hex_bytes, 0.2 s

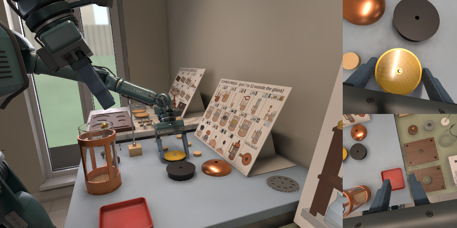R -116 59 371, 42 90 13, 30 0 -96, 34. L -8 341 759, 15 86 -49, -96 0 -29, 85. Base. Camera 367, -1 24 97, 100 6 0

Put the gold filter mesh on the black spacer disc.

800800800800800800AFB8068018008008008001C9800800800
